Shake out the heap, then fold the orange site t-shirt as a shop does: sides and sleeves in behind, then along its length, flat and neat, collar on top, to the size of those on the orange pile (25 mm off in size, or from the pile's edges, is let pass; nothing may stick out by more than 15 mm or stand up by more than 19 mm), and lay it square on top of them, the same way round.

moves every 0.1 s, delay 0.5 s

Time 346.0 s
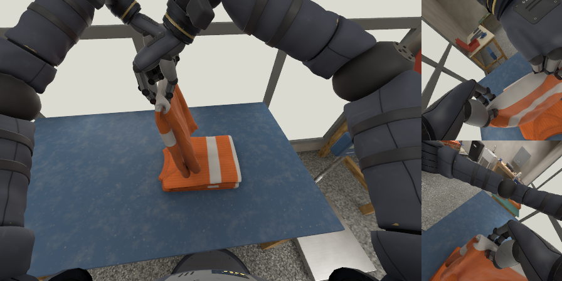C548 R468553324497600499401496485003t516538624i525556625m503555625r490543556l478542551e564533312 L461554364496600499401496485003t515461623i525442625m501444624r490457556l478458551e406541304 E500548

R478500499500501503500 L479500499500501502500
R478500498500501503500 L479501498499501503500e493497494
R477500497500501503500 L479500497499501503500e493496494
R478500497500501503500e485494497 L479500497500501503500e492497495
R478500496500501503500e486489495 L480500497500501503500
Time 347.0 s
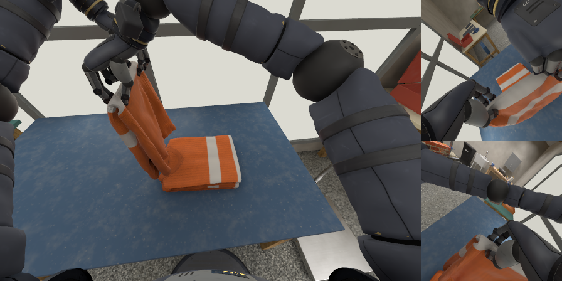C548 R444554322488599499401488488003t516538624i525557625m503555625r490543556l478542551e546530310 L439554363487599499401487489003t515461623i525442625m501444624r490457556l478458551e399539299 E500548

R479502497e483500495 L480502497
R481508498500500502500 L482507497500500502500i496517493
R485514498500500502500 L485513498500500502500
R489514498500500502500 L489513499500500502500
R493509499 L493510499
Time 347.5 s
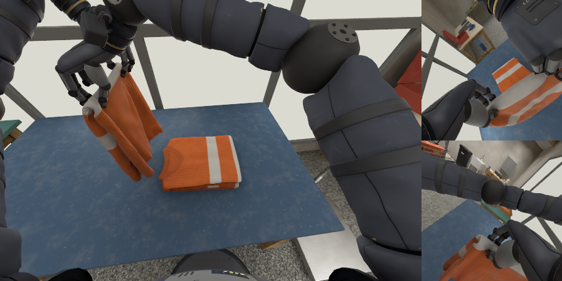C548 R430554321482598498402482490003t516538624i525557625m503556625r490543556l478542551e538526307 L426554362482598498402482490003t515461624i525442625m501444624r490457556l478458551e396539297 E500548

R497504499 L497504499
hold
hold
hold
hold
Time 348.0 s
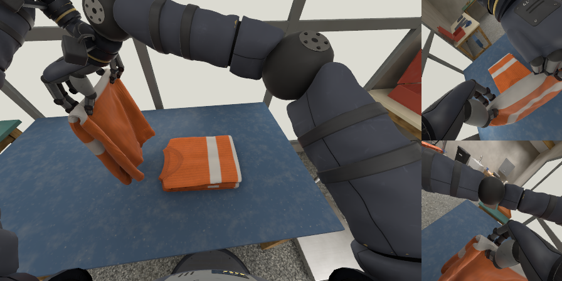C548 R423559320480598498403480490003t516538623i525557625m503556625r490543556l478542551e532530307 L419559361480598498403479490003t515461624i524442626m501444624r490457556l478458551e392542294 E500548

L500500500
hold
hold
hold
hold
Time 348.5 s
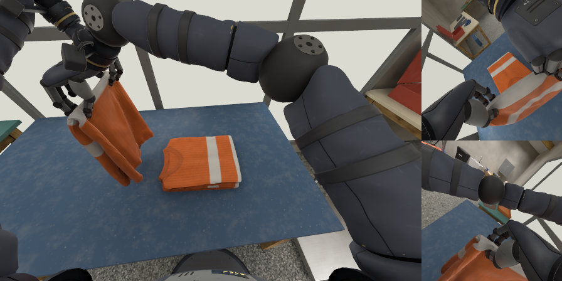C548 R422560320480598498403480490003t516538623i525557625m503556625r490543556l478542551e531530307 L418560361479598498403479490003t515461624i524442626m501444624r490457556l478458551e392542294 E500548

hold
hold
hold
hold
hold
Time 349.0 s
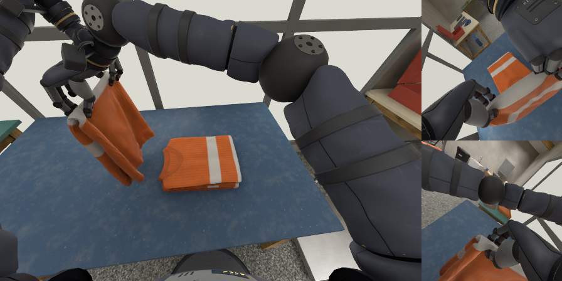C548 R422560320480598498403480490003t516538623i525557625m503556625r490543556l478542551e531530307 L418560361479598498403479490003t515461624i524442626m501444624r490457556l478458551e392542294 E500548

hold
hold
hold
hold
hold
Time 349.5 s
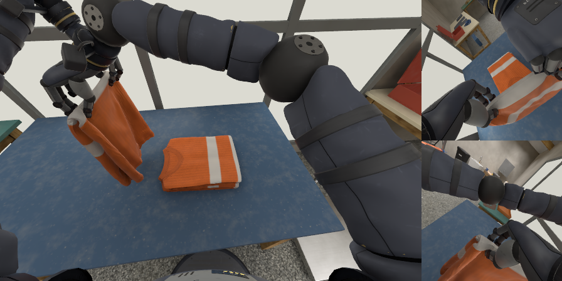C548 R422560320480598498403480490003t516538623i525557625m503556625r490543556l478542551e531530307 L418560361479598498403479490003t515461624i524442626m501444624r490457556l478458551e392542294 E500548

hold
hold
R500503500 L501503500
R501507500499500501500 L501506500
R501511500 L501510500
